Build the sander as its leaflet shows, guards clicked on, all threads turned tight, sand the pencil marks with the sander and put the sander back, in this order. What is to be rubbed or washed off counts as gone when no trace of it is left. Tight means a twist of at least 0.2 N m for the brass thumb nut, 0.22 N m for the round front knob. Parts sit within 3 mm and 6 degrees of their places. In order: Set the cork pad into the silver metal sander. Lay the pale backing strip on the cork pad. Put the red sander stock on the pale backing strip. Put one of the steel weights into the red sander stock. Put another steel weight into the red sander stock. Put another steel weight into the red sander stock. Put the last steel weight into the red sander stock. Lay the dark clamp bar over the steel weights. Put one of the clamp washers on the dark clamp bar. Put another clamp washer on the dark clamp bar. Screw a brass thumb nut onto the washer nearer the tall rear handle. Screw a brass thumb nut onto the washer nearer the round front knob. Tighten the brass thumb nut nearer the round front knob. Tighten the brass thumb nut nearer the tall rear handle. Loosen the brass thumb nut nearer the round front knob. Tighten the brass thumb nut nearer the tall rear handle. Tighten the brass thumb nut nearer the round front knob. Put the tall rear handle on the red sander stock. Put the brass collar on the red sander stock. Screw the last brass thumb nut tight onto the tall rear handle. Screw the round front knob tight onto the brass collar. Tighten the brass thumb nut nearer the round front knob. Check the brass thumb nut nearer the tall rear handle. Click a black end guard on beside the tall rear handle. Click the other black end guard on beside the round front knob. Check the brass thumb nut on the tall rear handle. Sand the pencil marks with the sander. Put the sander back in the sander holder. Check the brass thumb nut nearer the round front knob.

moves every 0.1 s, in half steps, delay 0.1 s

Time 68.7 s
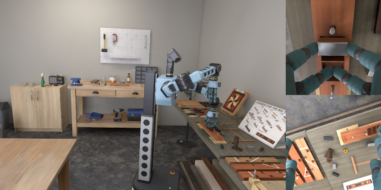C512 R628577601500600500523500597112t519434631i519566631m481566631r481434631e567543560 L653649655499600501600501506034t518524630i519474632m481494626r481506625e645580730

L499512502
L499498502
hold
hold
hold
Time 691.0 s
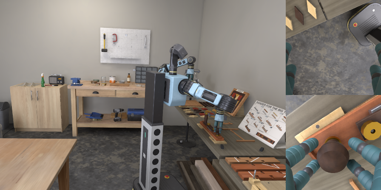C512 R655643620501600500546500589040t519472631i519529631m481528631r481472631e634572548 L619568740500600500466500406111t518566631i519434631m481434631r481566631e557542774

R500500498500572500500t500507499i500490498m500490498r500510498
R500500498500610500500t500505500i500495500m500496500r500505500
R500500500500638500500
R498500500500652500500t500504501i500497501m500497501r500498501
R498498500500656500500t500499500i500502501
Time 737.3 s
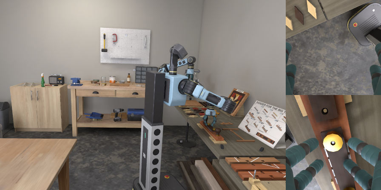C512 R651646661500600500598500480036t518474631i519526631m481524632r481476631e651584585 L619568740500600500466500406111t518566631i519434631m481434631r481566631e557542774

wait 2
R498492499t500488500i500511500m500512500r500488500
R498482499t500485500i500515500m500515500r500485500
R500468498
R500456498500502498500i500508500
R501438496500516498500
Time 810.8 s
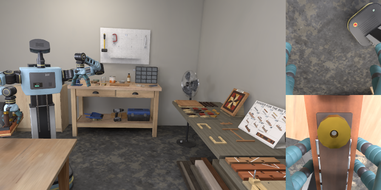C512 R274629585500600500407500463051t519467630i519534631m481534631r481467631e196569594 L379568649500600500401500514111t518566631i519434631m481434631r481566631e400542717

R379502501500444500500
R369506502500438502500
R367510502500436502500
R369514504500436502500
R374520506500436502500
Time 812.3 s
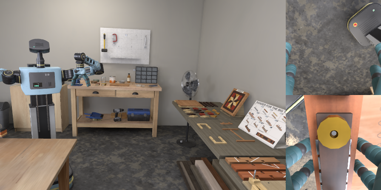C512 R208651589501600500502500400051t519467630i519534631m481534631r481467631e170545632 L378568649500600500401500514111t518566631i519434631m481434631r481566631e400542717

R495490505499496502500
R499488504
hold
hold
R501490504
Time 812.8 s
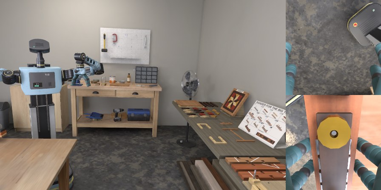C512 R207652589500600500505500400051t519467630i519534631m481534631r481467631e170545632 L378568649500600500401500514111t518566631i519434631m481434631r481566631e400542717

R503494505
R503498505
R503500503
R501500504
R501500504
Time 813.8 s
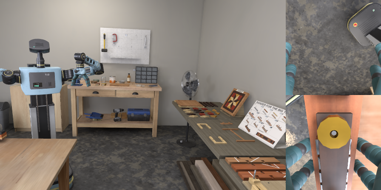C512 R207657589500600500505500400051t519467630i519534631m481534631r481467631e170547629 L378568649500600500401500514111t518566631i519434631m481434631r481566631e400542717

R503502503
R501502504
R501500504
R501500504
R501502504
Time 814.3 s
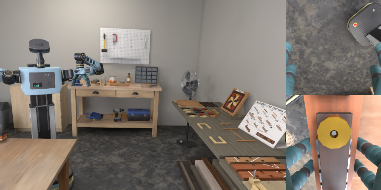C512 R207660589500600500505500400051t519467630i519534631m481534631r481467631e171548627 L378568649500600500401500514111t518566631i519434631m481434631r481566631e400542717

R501502504
R501502504
R500502502
R500488502
hold
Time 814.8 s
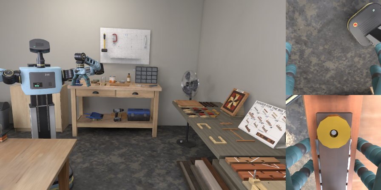C512 R207661589500600499505499400051t519467630i519534631m481534631r481467631e171549626 L379568649500600500401500514111t518566631i519434631m481434631r481566631e400541717

hold
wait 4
R501492504
R501496504
R501500504
R501502504
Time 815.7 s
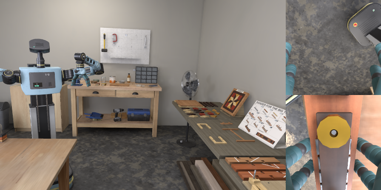C512 R207661589500600499505499400051t519467630i519534631m481534631r481467631e171549626 L379568649500600500401500514111t518566631i519434631m481434631r481566631e400541717

hold
hold
hold
R502502483
R503502452
R506502414500502500500
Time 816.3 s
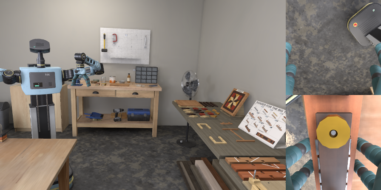C512 R207661588499600500505500400051t519466630i519534631m481533631r481466631e171550625 L379568650500600500401500514111t518566631i519434631m481434631r481566631e400542717

R507502385i500456482m500456482
R508504366
R508504356
R508504350
R508504350
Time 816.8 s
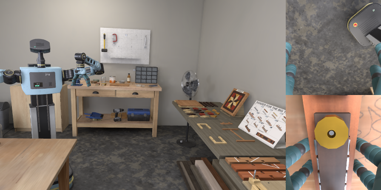C512 R208661564499600501504501400051t519465630i519532631m481533631r481466631e176559614 L379568650500600500401500514111t518566631i519434631m481434631r481566631e400542717

R509504352
R509504354
R509504362
R508504372i500459483m500458482
R506504422
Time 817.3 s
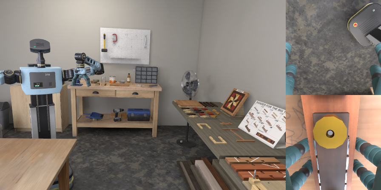C512 R209661537499600501505501400051t519465630i519532631m481533631r481466631e189570600 L379568650500600500401500514111t518566631i519434631m481434631r481566631e400542717

R502504491
R497504556
R494504602i500458482r500546480
R494504633i500455481m500455481r500543481
R492504650
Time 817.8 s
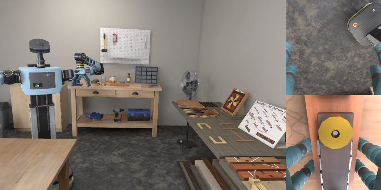C512 R209661543499600498504498400051t519469630i519536631m481536631r481469630e184566605 L379568649500600500401500514111t518566631i519434631m481434631r481566631e400542717

R493504656
R491504657
R493504654t500526492r500541482
R492506652
R494506644
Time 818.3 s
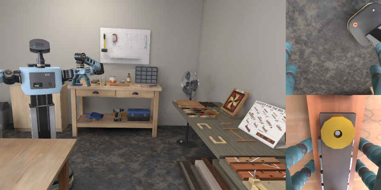C512 R208661570499600498503498400051t519469630i519536631m481536631r481469630e174554617 L379568649500600500401500514111t518566631i519434631m481434631r481566631e400541717

R494506635
R497504587
R501504520
R503506452i500452479
R505506404
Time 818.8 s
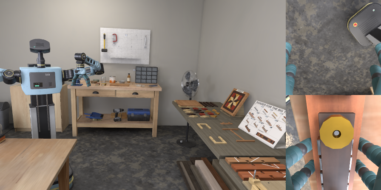C512 R207661584499600499504499400051t519467630i519534631m481534631r481467631e173550622 L379568650500600500401500514111t518566631i519434631m481434631r481566631e400542717

R507506371i500455481r500544481
R508504356
R508504350t499530491i500458482m500458482
R510504347
R509504352
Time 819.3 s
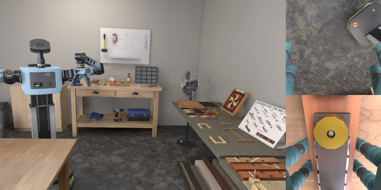C512 R208661558499600501504501400051t518465630i519532630m481532631r481465631e178561611 L379568650500600500401500514111t518566631i519434631m481434631r481566631e400542717

R510504355
R508504366
R508504374
R506504424
R501504489
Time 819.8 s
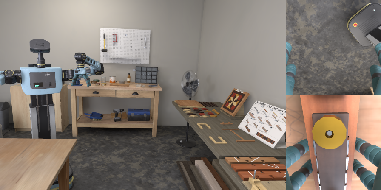C512 R210661533500600501505501400051t518465630i519532630m481532631r481465631e191572599 L379568650500600500401500514111t518566631i519434631m481434631r481566631e400542717

R497504556
R494504602
R492504634i500456481m500455481
R492504650
R493504656
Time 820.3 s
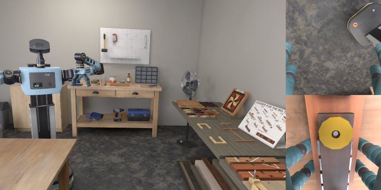C512 R209661548499600498504498400051t518469630i519536631m481535631r481468630e181564607 L379568649500600500401500514111t518566631i519434631m481434631r481566631e400542717

R493504656
R493504656
R492506652
R494506644
R494506635t500526492r500541482
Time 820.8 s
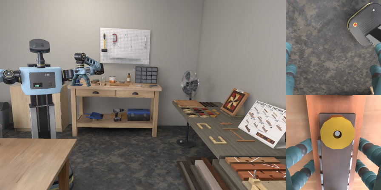C512 R207661576499600498503498400051t518469629i519536631m481536631r481469630e174551618 L379568649500600500401500514111t518566631i519434631m481434631r481566631e400541717

R496506608
hold
R499506539
Ri500452480
hold
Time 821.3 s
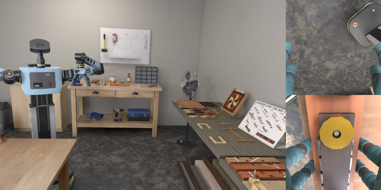C512 R207661588499600498504498400051t518469629i519536631m481536631r481469630e173546622 L379568649500600500401500514111t518566631i519434631m481434631r481566631e400541717

Ri499453481
R499506504504500499500
R501506477
R503506444506498499500
R504506406
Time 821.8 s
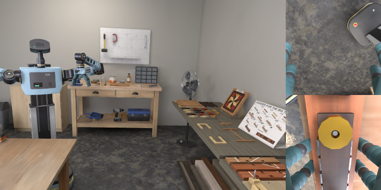C512 R207661586499600500504500400051t518466630i519533631m481533631r481466630e173547621 L379568650500600500401500514111t518566631i519434631m481434631r481566631e400542717

R507506377i499457482m499457482r499545481
R507508362
R509508354
R509508352
R511508351
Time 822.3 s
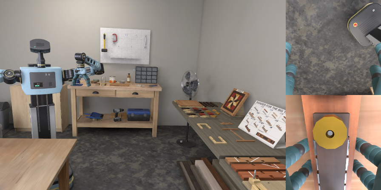C512 R208661562500600502505502400051t518465630i519532630m481532630r481465631e178559612 L379568650500600500401500514111t518566631i519434631m481434631r481566631e400542717

R510508355
R509508362
R508508372
R507508395
R504506458
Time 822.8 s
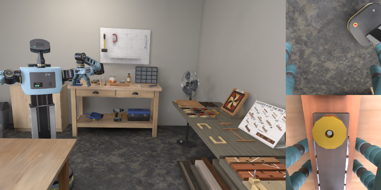C512 R210661536500600502505502400051t518465630i519532630m481532630r481465631e189573600 L379568650500600500401500514111t518566631i519434631m481434631r481566631e400542717

R500506525
R495506580
R492504619
R490504645i500455481m500455481r500543481
R491504655
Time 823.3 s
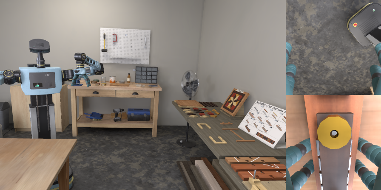C512 R209661546500600499505499400051t518468630i519535631m481535631r481468631e182565606 L379568649500600500401500513111t518566631i519434631m481434631r481566631e400542717

R492502659r500541482
R492502659
R493502654
R491504648
R493504640
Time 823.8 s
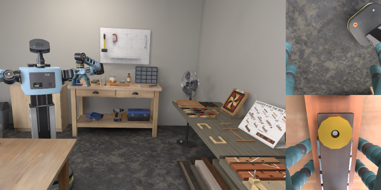C512 R208661574500600499506499400051t518468630i519535631m481535631r481468631e175550617 L379568649500600500401500514111t518566631i519434631m481434631r481566631e400541717

R494502617
R499504554
R502504485
R506506424
R507506385i500454480m500454480r500543482
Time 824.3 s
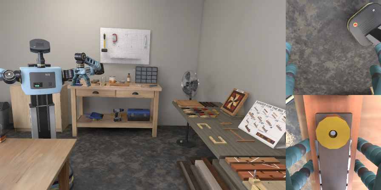C512 R207661583500600500505500400051t518466630i519533631m481533631r481466631e175547618 L379568650500600500401500514111t518566631i519434631m481434631r481566631e400541717

R508506364
R507508354
R510508349t500531491i500458482m500458482r500546481
R510508349
R509508352
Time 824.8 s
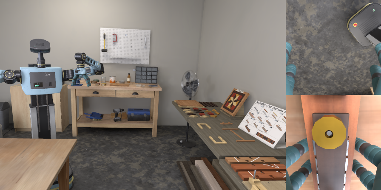C512 R208661557500600502505502400051t518464630i519532630m481531630r481464631e179561609 L379568650500600500401500514111t518566631i519434631m481434631r481566631e400542717

R508506358
R509508368
R509508393
R504506456
R499506523
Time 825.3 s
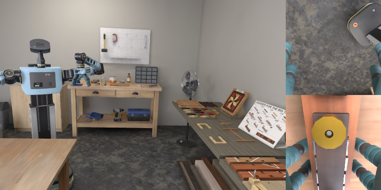C512 R210661534500600502504502400051t518464630i519531630m481531630r481464631e191575600 L379568650500600500401500514111t518566631i519434631m481434631r481566631e400542717

R495504581
R492504619
R490504645i500456481r500543482
R491502655
R490502659
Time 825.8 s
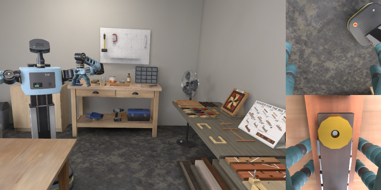C512 R209661552500600499505499400051t518468630i519535631m481535631r481468631e180562609 L379568649500600500401500514111t518566631i519434631m481434631r481566631e400542717

R492502659t500527492i500454481m500454481r500541483
R493502654
R493502648
R493504640
R493502623
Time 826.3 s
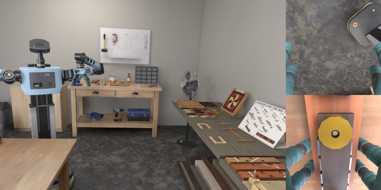C512 R207661579500600499506499400051t518468630i519535631m481535631r481468631e175547617 L379568649500600500401500514111t518566631i519434631m481434631r481566631e400541717

R495502590
hold
hold
hold
hold
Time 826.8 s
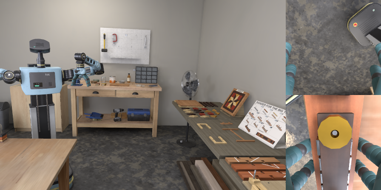C512 R207661589500600500505500400051t518468630i519535631m481535631r481468631e175543619 L379568649500600500401500514111t518566631i519434631m481434631r481566631e400541717

R500500510
R500482508
R500462508
R499438506502502500500i500452479m500452478
R503420503
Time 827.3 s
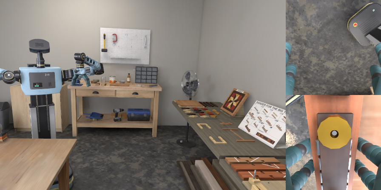C512 R206658590500600501505501400051t518467630i519535631m481535631r481467631e175540621 L378568649500600500401500514111t518566631i519434631m481434631r481566631e400542717

R503420503
R505428503
R500448502
R500468502
hold
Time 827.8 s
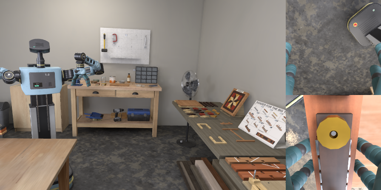C512 R207647590501600501505501400051t518467630i519534631m481534631r481467631e176532626 L379568649500600500401500514111t518566631i519434631m481434631r481566631e400542717

hold
hold
hold
R519488502498512500500
R539488501498526500500
R562488499500542500500
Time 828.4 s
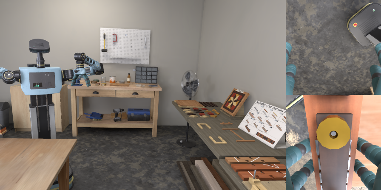C512 R209647590501600501500501400051t518467630i519534631m481534631r481467631e176533625 L378568649500600500401500514111t518566631i519434631m481434631r481566631e400542717

R578488497500552502500e493538479
R585488495499556502500
R592488496499558502500
R592484496498560500500
R594480495498560500500
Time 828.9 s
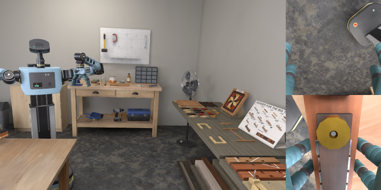C512 R225647588500600501463501407051t518467630i519534631m481534631r481467631e175543619 L379568649500600500401500514111t518566631i519434631m481434631r481566631e400542717

R596476497498560500500i499454479
R598472496498560500500
R598468496500560500500
R598464494500560500500
R600460496500560500500
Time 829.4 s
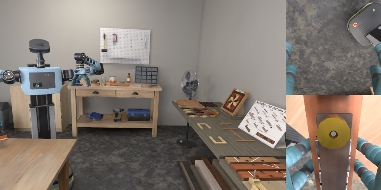C512 R243644587500600501429501430051t518467630i519534631m481534631r481467631e178557611 L379568649500600500401500514111t518566631i519434631m481434631r481566631e400542717

R602456495498560500500
R604450495498560500500
R604444495498558500500
R604440495500558500500e578576448
R600438496500554500500e584562448
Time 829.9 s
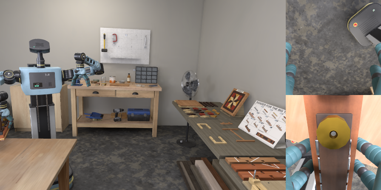C512 R264637585500600500406500465051t518467630i519534631m481534631r481467631e189574601 L379568649500600500401500514111t518566631i519434631m481434631r481566631e400541717

R586442497500546500500
R567450498500536500500
R541464500
hold
hold
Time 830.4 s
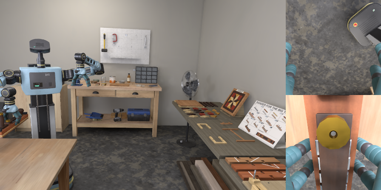C512 R276630584500600501401500487051t518467630i519534631m481534631r481467631e201581595 L379568649500600500401500514111t518566631i519434631m481434631r481566631e400541717

hold
hold
R501490504
B501502500
B503509501
R501488504500502500500 B505519502
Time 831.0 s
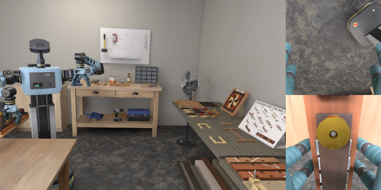C512 R277630584500600500401500487051t518467630i519534631m481534631r481467631e202581595 L379568649500600500401500514111t518566631i519434631m481434631r481566631e401541718

B508530504
Rt501528492i499454479m499454479r499543482 B511539505
Rt500529491i500455481m500455481r500544480 B514548506
B516555507
B518560508
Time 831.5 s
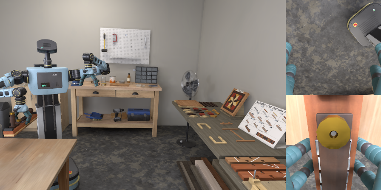C512 R298630590500600500401500487051t518467630i519534631m481534631r481467631e226581600 L399568657500600500401500512111t518566631i519434631m481434631r481566631e422542727

B519564508
B519567509
B519568509
B519567509
B518564508
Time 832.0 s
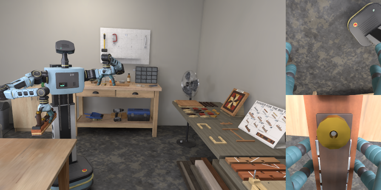C512 R335630601500600500401500483051t518467630i519534631m481534631r481467631e263581609 L434568671500600500400500509111t518566631i519434631m481434631r481566631e455541742

B517560507
B516554507
B514547506
B511538505
B508528503
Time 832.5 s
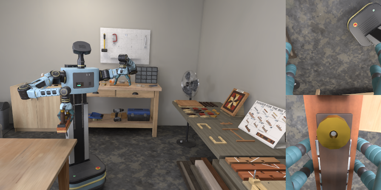C512 R367630612500600500402500481051t518467630i519534631m481534631r481467631e292581617 L464568685500600500400500506111t518566631i519434631m481434631r481566631e481541755

B505518502
B502509501
hold
hold
hold
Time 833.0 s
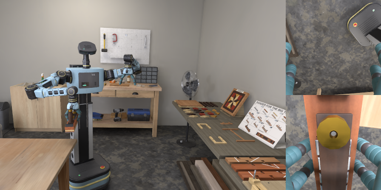C512 R373630614500600500402500481051t518467630i519534631m481534631r481467631e297581619 L470568688500600500400500506111t518566631i519434631m481434631r481566631e485541757

R501488504
hold
hold
hold
hold
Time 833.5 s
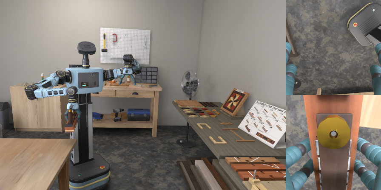C512 R373630614500600500402500480051t518467630i519534631m481534631r481467631e297581619 L470568687500600500400500506111t518566631i519434631m481434631r481566631e485541757

hold
hold
R499486504500512500500
R499486504500526500500
R497486505500542500500
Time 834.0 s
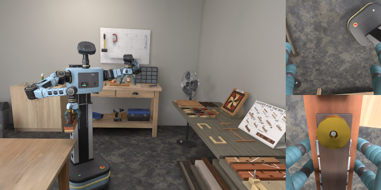C512 R373630614500600500401500485051t518467630i519534631m481534631r481467631e296581619 L470568687500600500400500506111t518566631i519434631m481434631r481566631e485541757

R497486505500552500500
R497484505500556500500
R497484505500554500500
R497484505500546500500
R497486505500534500500
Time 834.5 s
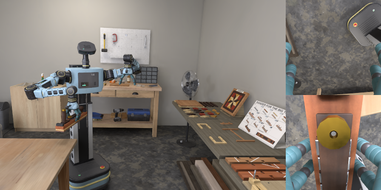C512 R372629614500600500402500521051t518467630i519534631m481534631r481467631e296581619 L470568687500600500400500506111t518566631i519434631m481434631r481566631e485541757

R497486503500522500500
hold
hold
hold
R501488504
